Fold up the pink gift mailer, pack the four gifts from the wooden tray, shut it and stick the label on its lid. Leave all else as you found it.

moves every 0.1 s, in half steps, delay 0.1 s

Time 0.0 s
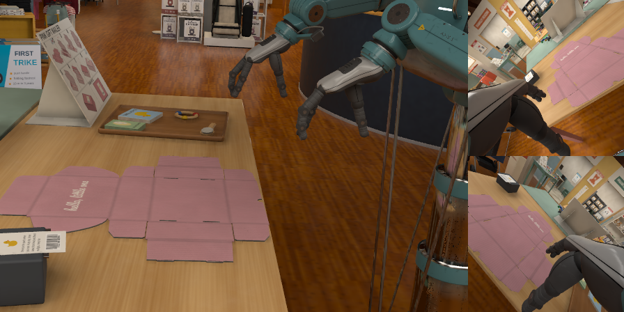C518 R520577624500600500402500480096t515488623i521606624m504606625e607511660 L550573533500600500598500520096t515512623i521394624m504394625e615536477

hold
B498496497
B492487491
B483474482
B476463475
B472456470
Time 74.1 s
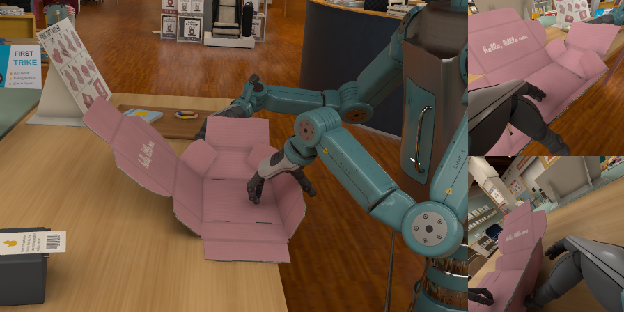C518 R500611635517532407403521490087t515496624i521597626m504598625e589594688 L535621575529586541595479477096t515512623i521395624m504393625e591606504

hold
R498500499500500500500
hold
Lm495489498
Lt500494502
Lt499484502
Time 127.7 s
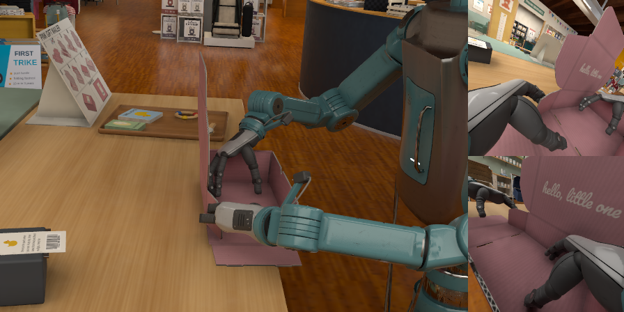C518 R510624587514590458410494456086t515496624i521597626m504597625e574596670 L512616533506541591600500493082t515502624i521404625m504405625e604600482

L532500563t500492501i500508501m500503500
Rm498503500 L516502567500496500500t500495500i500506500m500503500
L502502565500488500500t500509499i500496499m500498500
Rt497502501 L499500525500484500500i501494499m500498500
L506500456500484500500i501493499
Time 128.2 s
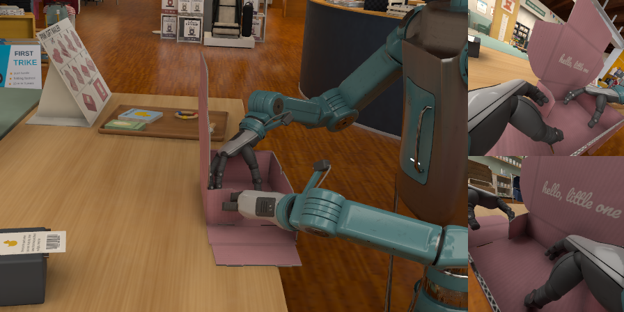C518 R510624587514590458410494456086t515496624i521597626m504597625e574596670 L519616548502541591600500498066t515492625i521412626m504410625e612604486

L515502404500486500500
Rm499503500 L517504388500486500500
Rt499503500i500499500m500499500 L529504406500484500500i500501500
Rt500509501i500495501m500497500 L550502435500484500500i500502501
Rt500516501i500491501m500494500 L554502478500486500500
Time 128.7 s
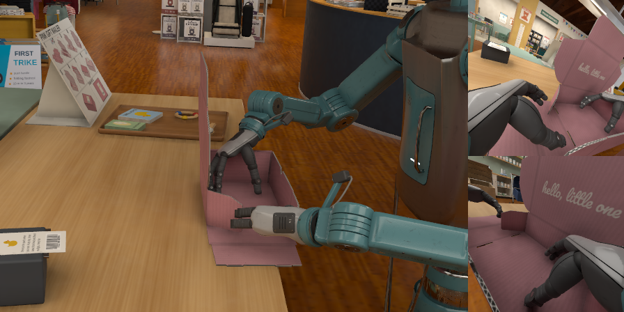C518 R510624587515590458410494456086t515496625i521597626m504597625e574596670 L523616528489541590599500512077t515499624i522405625m504408625e624599479

Rt500515502 L540504526500486500500
Rt500513501i500497500m500495500 L505504547502484501500
Rt499507501i500501500m500498501 L466500538502482501500
Rt498503500i500503500m500499501 L446500522501476498500
Rt498501500i500504500m499500501 L447500512501468498500
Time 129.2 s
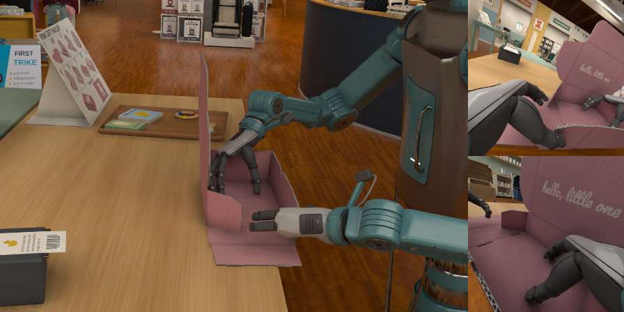C518 R510625587515590459410495456076t518502626i521589627m505595625e574596670 L528617532475541588596501527077t515499624i522407626m504408625e635601484

Rt497499499i500504499m499501500 L453500520500466500500t500499500
Ri500503499m499502500 L454500537500470500500
Rt498498499i500502499 L459500555500486500500t501498500e471530581
Rt498498500i500502500 L473500567498508499500t501497500e462510518
Rt498497500 L485502566498524499500
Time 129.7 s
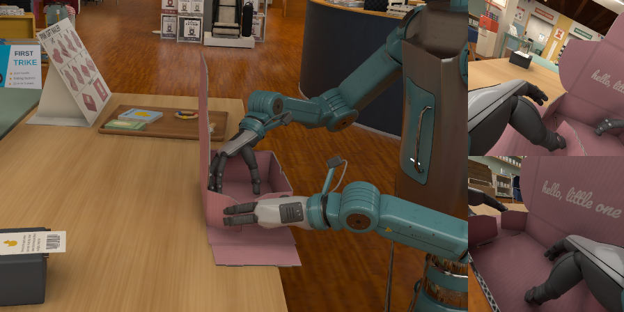C518 R510625587515590458410494456079t518501625i521594626m505594625e574596670 L515616540455540580587500549077t514500624i522407626m504408625e629612507

Ri500501500 L495502561500534500500
L505502555500538500500
Rm500503501 L511502549500538500500i500502499
L515502542500538500500
L519502537500538500500t501501500
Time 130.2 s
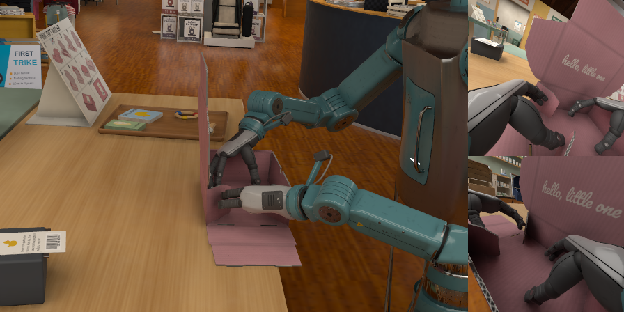C518 R510625587515590458410494456080t518500625i521596626m505594625e574596670 L515616556480541589598500522074t515497624i521408626m504408625e617609496

L515502527500528500500
L507502512500514500500t501502500
L493500504500496500500t501502501i500500501
L473500501500478500500i500500501
L460498501500468500500t500502500
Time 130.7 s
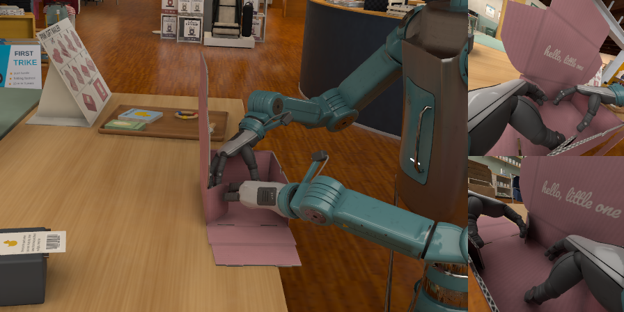C518 R510625587514590458410494456080t518500625i521596626m505595625e574596670 L518617562496541591600500504075t516498624i521408625m504408625e610606490

L456498500500466500500t500501500
Rm499502500 L466498501500472500500t500498500i500503500m500501500
L484500499t500491500i500507500m500503500
L494500498500496500500t500486500i500509500m500503500
L496502499t500490500i500504500m499500500
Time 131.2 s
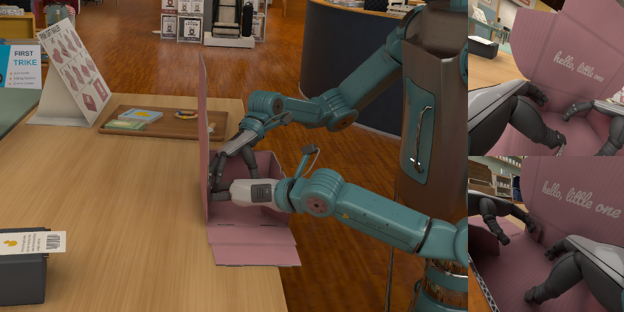C518 R510625587514590458410494456080t518501625i521596626m505595625e574596670 L509616562475541588596500527070t516496625i521411626m504412625e613611504

Lt500498500i500499500m500498500
Lt499504500i500496500m500496500
Lt499506500i500496500
L504500480501500502500t499506500i500496500m500495500
L511498447502504507500t500508500i500495500m500493500
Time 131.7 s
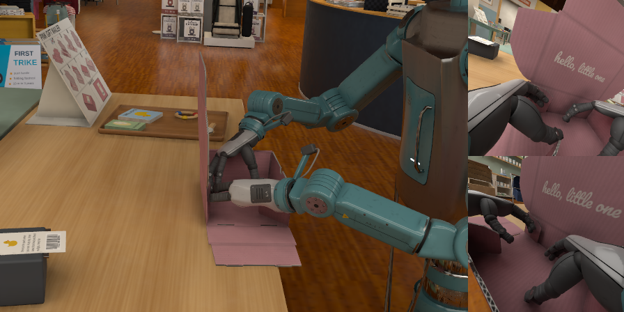C518 R510625587515590458410494456080t518501625i521596626m505595625e574596670 L509616562475541588596500528063t515490625i521413626m504413625e613612505

L518498422505506510500t500510500i500493500m500492500
L520498414507506512500t500510499i500493500m500493500
L522498415505506512500i500494499e519442397
L520498414505506510500i500498500e525458434
L518498414505504510500e535488481
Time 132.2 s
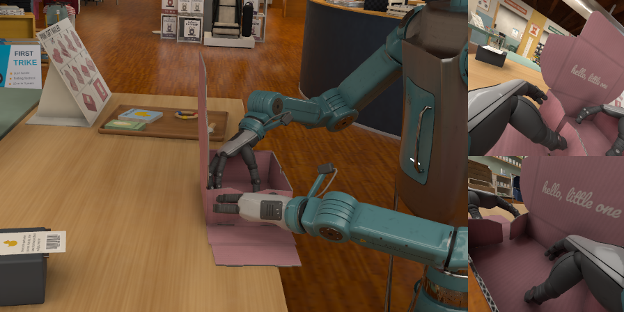C518 R510625587515590458410494456080t518500625i521596626m505595625e574596670 L514615543475535590597508523084t515503624i521403626m504403625e617601481

L518496416507504512500e536508512
L524498417508498515500
L529502419510486517500
L535510423510476517500
L537514423510472517500
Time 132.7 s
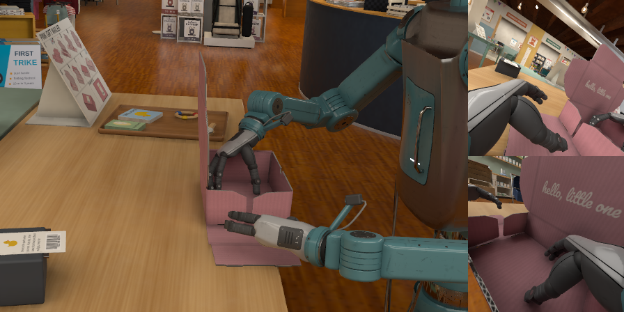C518 R510625587515590458410494456080t518500625i521596626m505595625e574596670 L520614520469526591595519527086t515504624i521403626m504403625e629602484

L535514423510472517500
L532512424510472517500
L527520435508474515500
L516536457509476511500
L504548480509478507500
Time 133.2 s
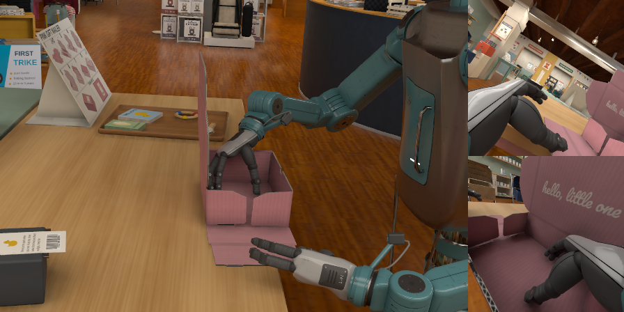C518 R510625587515590458410494456080t518501625i521596626m505595625e574596670 L528618499443512582580529552086t515504624i521403626m504403625e638608501

L494556498508480502500
L489546516506484500500
L487522532
L485500537499502498500e504500509
L484482535497510495500e509496484
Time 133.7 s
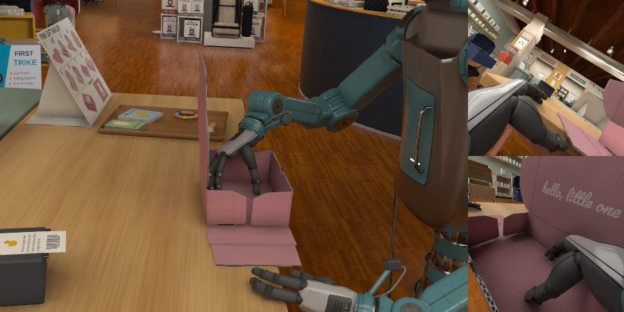C518 R510625587515590458410494456080t518500625i521596626m505595625e574596670 L527628499431505572570528565086t515504624i521403626m504403625e634612514

L484470527494518492500e511490455
L482458518493524490500e505484431
L481456515494528484500e499478415
L482462520496528478500e494470405
L481470522495526474500e485460400
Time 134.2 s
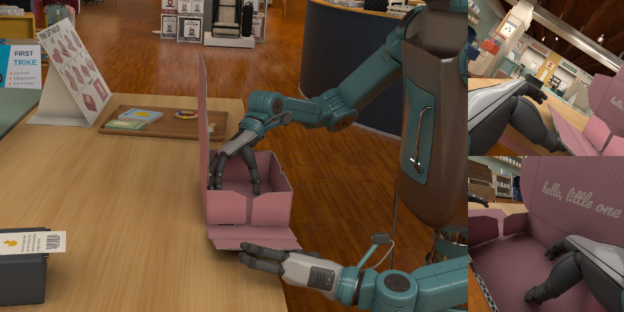C518 R510625587515590458410494456080t518500625i521596626m505595625e574596670 L523620507445514583583524551086t515504624i521403626m504403625e635609501

L481472524496526472500e475452399
L480474526498526472500t502499501e463448404
L478476527497524474500e452446413
L479480531498524472500e443446430
L479482536498524472500e436454446
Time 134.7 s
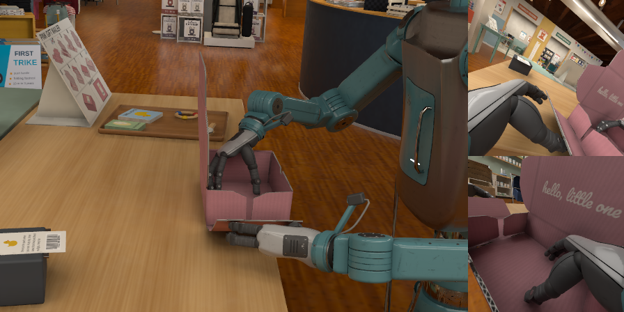C518 R510625587515590458410494456080t518500625i521596626m505595625e574596670 L519613514472528592596503528087t514504624i521403626m504403625e627596475

L480490542499524473500e431466466
L477500550501524473500t502499500
L478508556501522475500t503499500
L481516559500516479500
L487518561500504485500
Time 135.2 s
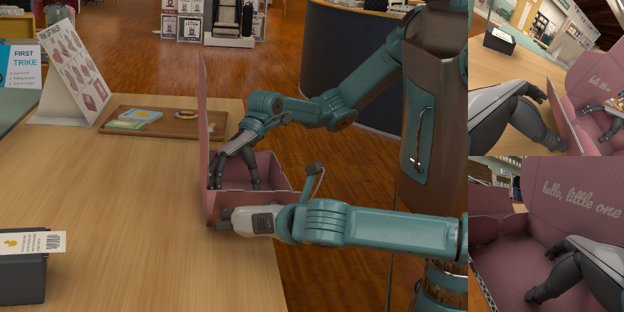C518 R510625587515590458410494456080t518500625i521596626m505595625e574596670 L515612526502531595598479505086t515504625i521403626m504403625e609589468

L491520560498494491500
L494512557498488493500t501498500
L495498553499486489500
L497484539503486482500
L496474520506488473500
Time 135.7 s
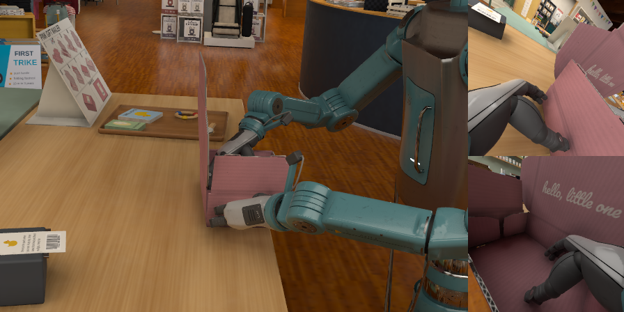C518 R510625587515590458410494456080t518500625i521596626m505595625e574596670 L513615541502532595594468509086t517504624i521403626m504403625e603590471

L499474510502486470500t501499500
L499478510498482472500
L498484514491476481500
L497492518484470491500
L499498518481468501500t503499501
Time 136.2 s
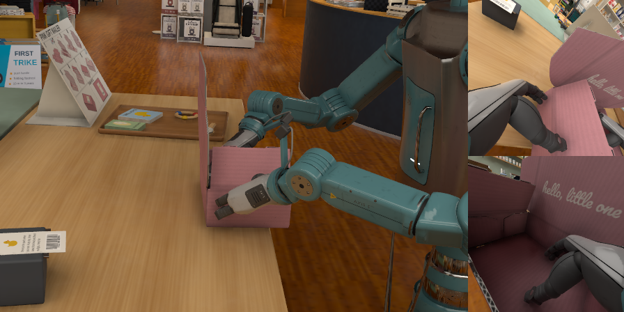C518 R510625587515590458410494456080t518500625i521596626m505595625e574596670 L512609545494533594583449523086t514504624i521403626m504403625e599587469

L498502520481470509500
L496506520478472512500
L493510517475474516500
L492512512472476517500t500496501e501538546
L491514510470480516500
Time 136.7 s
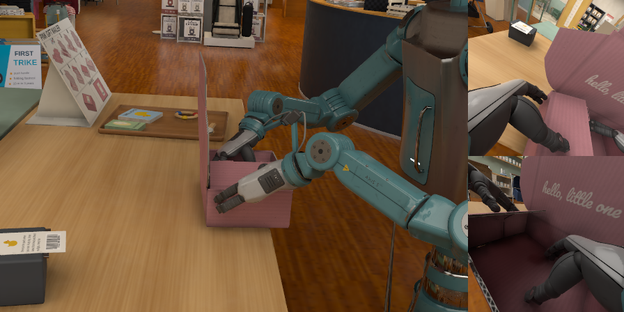C518 R510625587515590458410494456080t518500625i521596626m505595625e574596670 L510609549468548582577462552088t517506624i521403626m504403625e600596478

L490512507476488512500t498495501
hold
L498506499496498501500t497496500
Lt496496500
hold
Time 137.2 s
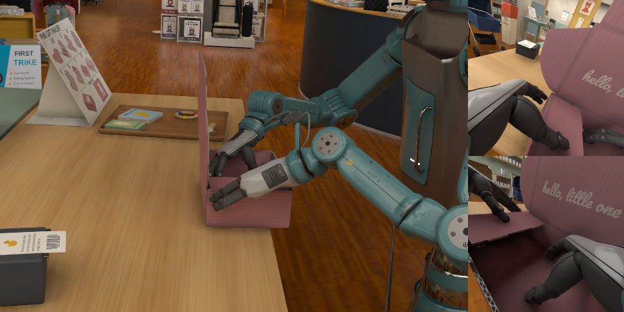C518 R510625587515590458410494456080t518500625i521596626m505595625e574596670 L509611550456556570574478564086t518504625i521403626m504403625e599601484

Lt496497500
hold
Lt496498500
L498504499
hold
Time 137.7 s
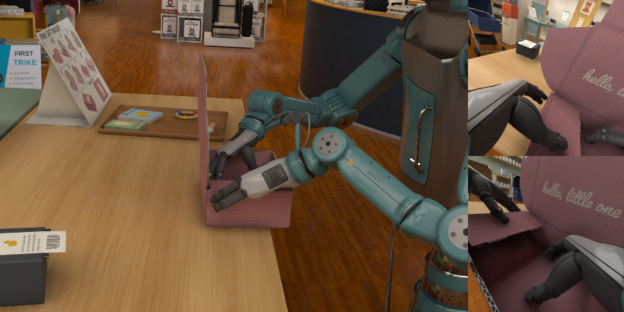C518 R510625587515590458410494456080t518500625i521596626m505595625e574596670 L509611550456556570574478564085t516503624i521403626m504403625e599601485

hold
L498502499496500499500t497498500i500499500m500501500
L494500500488496492500t499495500i500504500m500505500
L489498501477494487500t500495500i500504500
L485498500471492484500t500495500m500505500
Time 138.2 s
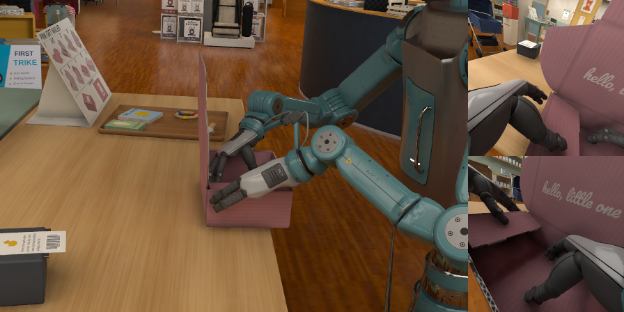C518 R510625587515590458410494456080t518501625i521596626m505595625e574596670 L508611550457560568572478565083t515502624i521403626m504404625e597601486

L488500499473492484500t500494500i500503500m500505500
L496502501476492489500t499494500i500503500m500505500
L503502503481492494500t499493500i500503500m500505500
L507504504482490497500t499493500i500503499m500505500
L509504505484490499500t498493501i500503500m500505500
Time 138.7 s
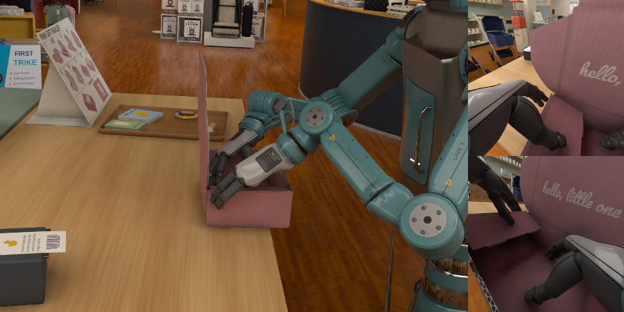C518 R510625587515590458410494456080t518501625i521596626m505595625e574596670 L507611549460578549565486575073t517498624i521409626m504413625e586600493

L509506505484492499500t498493500i500504500m500505500e485498516
L509504505484492498500t498494500i500506500m500505500
L509504505482490497500m500505500
L509506505482490499500t497495500i500505500m500505500
L507512504483490501500t497495500i500505500m500505500
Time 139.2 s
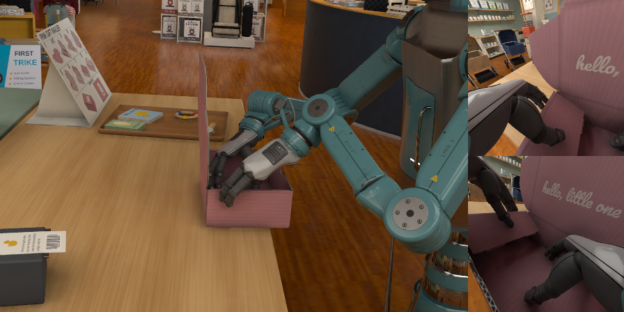C518 R510625587515590458410494456080t518500625i521596626m505595625e574596670 L510612550458585533558496581058t519491624i521416625m504420625e582600499

L508518502484488506500t496495500i500505500m500505500
L508520502483488508500t497495500i500505500m500505500
L508520502484486506500i500505500m500505500
L508522502484486506500t497500500i500505500m500505500e506512529
L505520504484486506500i500505500m500505500e513516533
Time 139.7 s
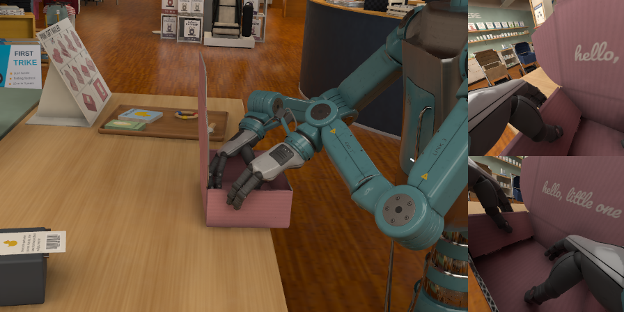C518 R510625587515590458410494456080t518501625i521596626m505595625e574596670 L512615550452586515548511587044t518485624i521424625m505428625e581602505

L504520501489486501500i500505500m500505500e510512532
L500516500494488498500i501500500m500505500
L498514499495488496500i500499500m500505500
L498512499497486495500m500505500e505508533
L496510499497486495500m500505500e515514542
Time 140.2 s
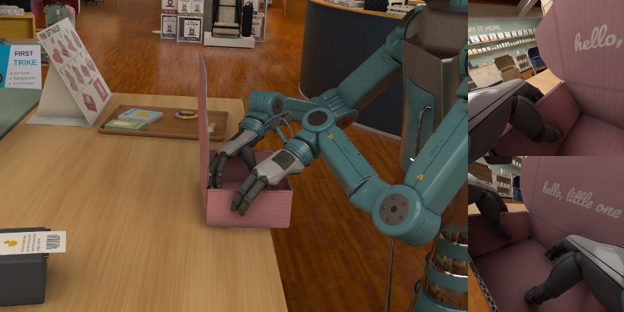C518 R510625587515590458410494456080t518500625i521596626m505595625e574596670 L513619550450587501537520591041t517487624i521427625m505436625e582604513

L498512499497488495500t498499500m500505500e518514540
L499508498497492497500m500505500e512508524
Lt499491499i500504499m500502499
L499502498t500478497i500512498m500504497
L499502498t501468493i500518495m500507495
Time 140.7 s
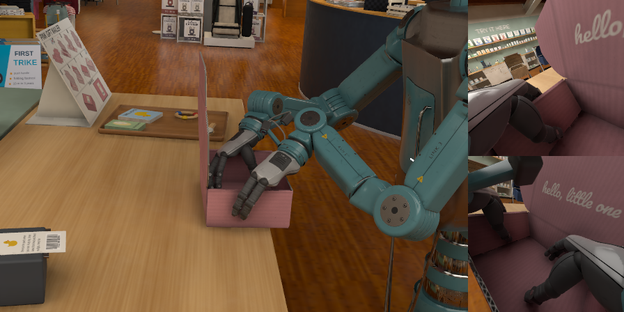C518 R510625587515590458410494456080t518500625i521596626m505595625e574596670 L513620549454589495529520593037t516487624i521428625m505442626e584606521

Lt502472492i499516495m500509495
L499500496t501476493i499515495m500513495
Lt501474492i499516495
L499500496
L499500496t500472491i500517495m501513495
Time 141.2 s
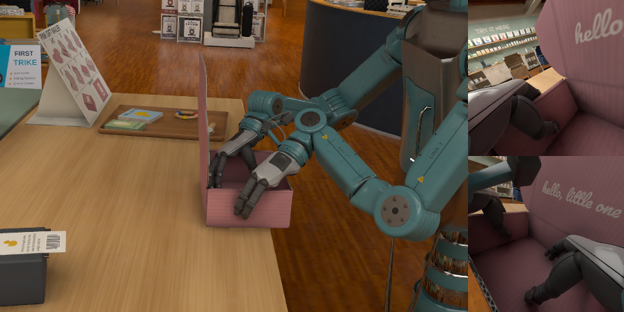C518 R510625587515590458410494456080t518500625i521596626m505595625e574596670 L513620549454588495529520593020t517476623i520437624m503445624e585606520

Lt499480495i500512497m501511496
Lt500485496i500510497m502509497
Lt501486496i500510496
Lt501484495i500511496m501509496
Lt501481493i500513495m500510494
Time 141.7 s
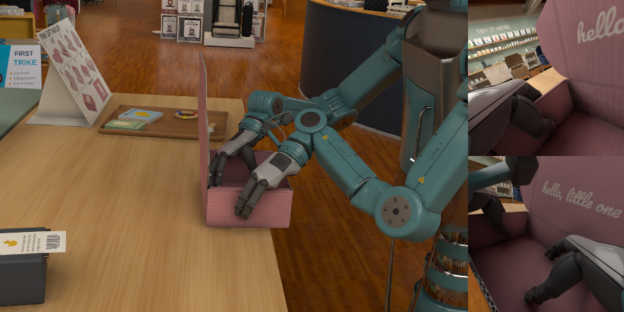C518 R510625587515590458410494456080t518500625i521596626m505595625e574596670 L513620548454588495529521593009t516469623i520441624m505449624e585606520

Lt501479492i499514494m501510494
Lt502477492i499517494m502514494
Lt501480493i499517494
L499500504
Lt500479492
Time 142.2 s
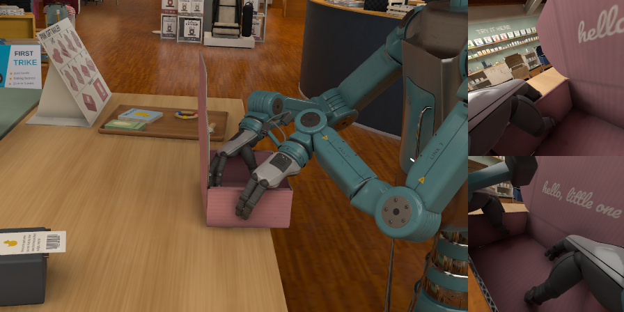C518 R510625587515590458410494456080t518500625i521596626m505595625e574596670 L513620548454588494529521593003t517466622i520444624m505451625e585606520

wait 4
Lt500489497i501508497m500507497
L498500506t500501500i500501500m500501500
L498498506i500499500m500499500
L498492506501502502500t500501500i499499500m500498500
L503470505499504512500t500501499i500499499m500498499
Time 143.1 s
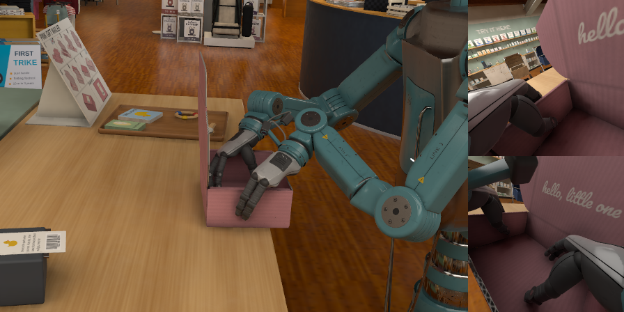C518 R510625587515590458410494456080t518500625i521596626m505595625e574596670 L513620548454588495529521593008t517468623i519442625m504449626e585606520

L507444504494508521500t500502500i500499499m501499499e509504496
L512434503495512526500t499508501i501491500m500488500e521510498
L512438503497516524500t499509501i501486500m501481499e524510488
L508454500501524517500t499506501i502486501m500482499
L505472497505532510500t499502501i502496501m500492500
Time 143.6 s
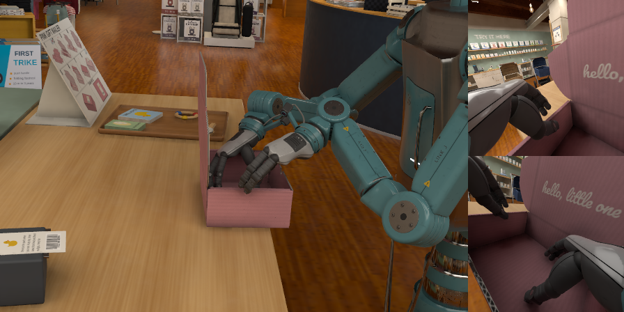C518 R510625587515590458410494456080t518500625i521596626m505595625e574596670 L515605549437578499534529589029t516476624i520430624m504434625e588608518

L501482496509534505500i501502501e528504452
L501488496510536501500i500504500m500501500e537506459
L501490496510536501500m500501500
L501490496510534503500i500501500
L501492498512534503500
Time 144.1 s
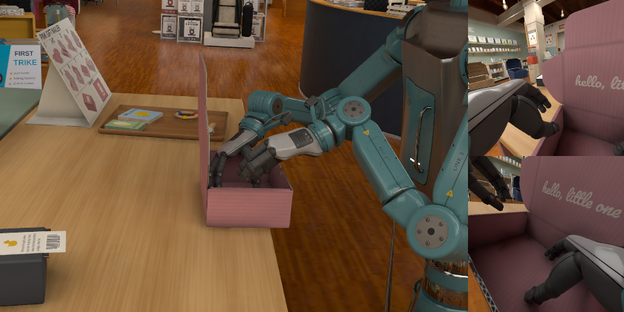C518 R510625587515590458410494456080t518500625i521596626m505595625e574596670 L515600549439575526561524576032t515477625i521430625m504430625e595608505

L502496501516534502500
L502502501520530502500
L502504501522528502500
L501508502524526503500
L503510503527526501500
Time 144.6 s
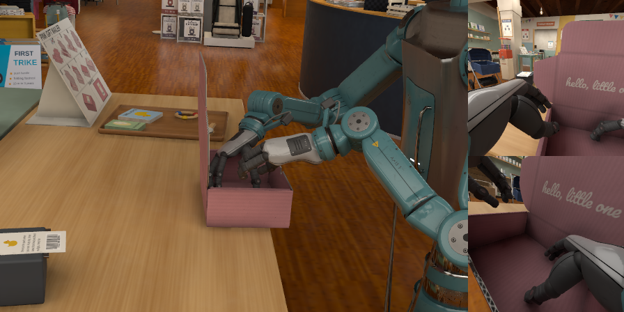C518 R510625587515590458410494456080t518500625i521596626m505595625e574596670 L517600550449566554580514558032t515477625i521430625m504430625e603604489

L503512505529524502500
L501512504529524502500
L501512504529524502500e517470455
L501514504527522501500
L501518502518516501500
